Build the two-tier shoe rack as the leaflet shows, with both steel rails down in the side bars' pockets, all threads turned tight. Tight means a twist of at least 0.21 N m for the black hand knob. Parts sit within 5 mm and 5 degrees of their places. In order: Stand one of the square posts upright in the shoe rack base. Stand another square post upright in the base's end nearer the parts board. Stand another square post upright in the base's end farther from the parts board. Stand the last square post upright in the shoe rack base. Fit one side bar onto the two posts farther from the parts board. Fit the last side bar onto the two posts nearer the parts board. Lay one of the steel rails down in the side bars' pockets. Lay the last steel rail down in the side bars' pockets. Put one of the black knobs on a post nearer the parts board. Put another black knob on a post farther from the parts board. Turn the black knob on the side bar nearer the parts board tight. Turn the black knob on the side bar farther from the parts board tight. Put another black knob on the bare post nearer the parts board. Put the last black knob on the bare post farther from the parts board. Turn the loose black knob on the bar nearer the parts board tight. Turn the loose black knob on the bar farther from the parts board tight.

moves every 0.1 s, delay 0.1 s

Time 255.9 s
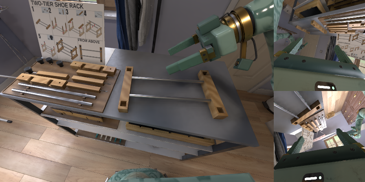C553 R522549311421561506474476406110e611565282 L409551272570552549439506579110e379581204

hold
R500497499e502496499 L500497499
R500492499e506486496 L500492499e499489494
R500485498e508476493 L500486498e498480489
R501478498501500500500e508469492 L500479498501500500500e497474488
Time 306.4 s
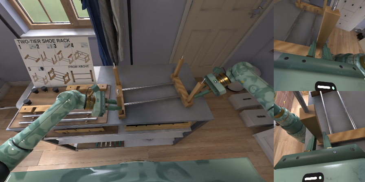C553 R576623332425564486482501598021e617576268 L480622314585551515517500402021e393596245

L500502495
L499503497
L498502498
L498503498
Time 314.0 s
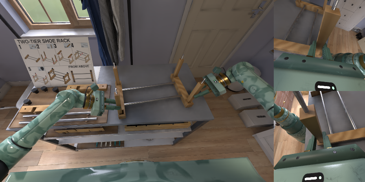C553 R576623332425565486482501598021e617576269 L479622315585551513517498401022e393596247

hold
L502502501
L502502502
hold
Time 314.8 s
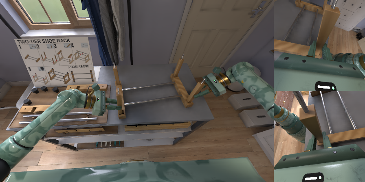C553 R576623332425565486482501598021e617576269 L480622315585551514517498401022e393596247

L500502499
hold
L501502500
hold
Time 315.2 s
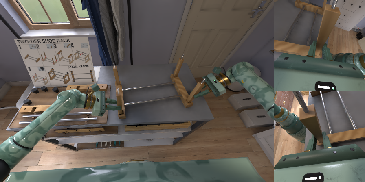C553 R576623332425565486482501598021e617576269 L480622315585551513516499401021e393596247

L502502500
hold
L503502499
hold
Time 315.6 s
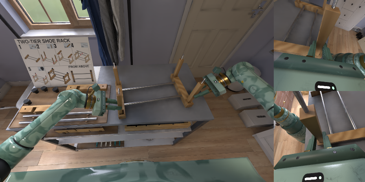C553 R576623332425565486482501598021e617576269 L481622315585551513516499401022e394596247

L503502498
hold
L501502497
L501502497499501500500
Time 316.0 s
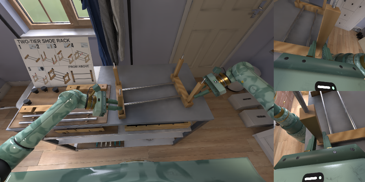C553 R576623332425565486482501598021e617576268 L481623315585551514516500401021e394596247

L501502496
L500502496
hold
L499502497
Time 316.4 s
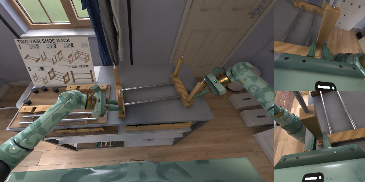C553 R576623332425564486482501598021e617576268 L481623314585551513516500401021e393596246

L499502497
L498503496
hold
hold
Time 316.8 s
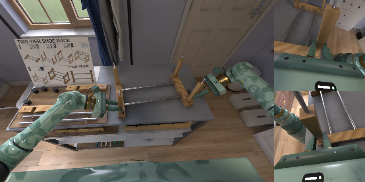C553 R576623332425564486482501598021e617576268 L481622313585550514516500401021e393596246

L498503496
L497503495
hold
L497503495
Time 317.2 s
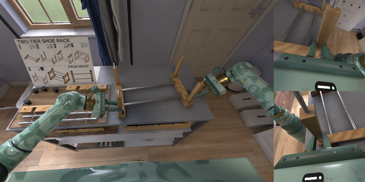C553 R576623332425564486482501598021e617576268 L481622313585550514516500401022e393596245

hold
hold
L497503495
hold
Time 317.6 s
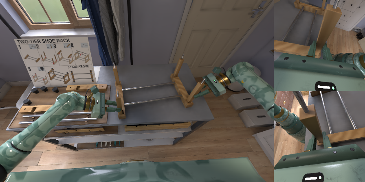C553 R576623332425564486482501598021e617576268 L480622313585550514516501401022e392596244

hold
L498503496
hold
hold
hold
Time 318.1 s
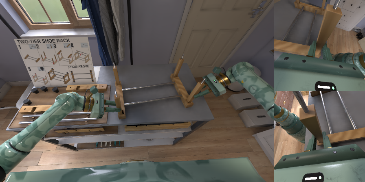C553 R576623332425564486482501598021e617576268 L480622313585550514516500401022e392596244

L499493497
L499484497498501503500
L499478500497500509500
L498481502496500515500
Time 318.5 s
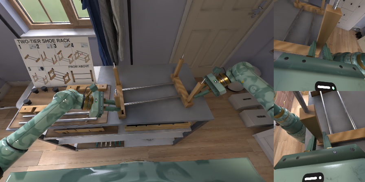C553 R576623332425565486482501598021e617576269 L479617312582556512516499401022e390593248

L498486503496499516500
L497490502497499514500
L498494501498500509500
L499497500499500504500
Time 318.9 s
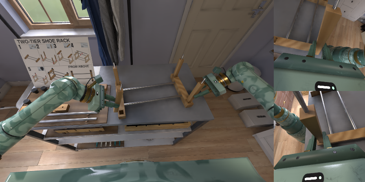C553 R576623332425565486482501598021e617576268 L478613313569571510517498401021e388587258

hold
hold
hold
L502505501501500492500
L503511501503501485500
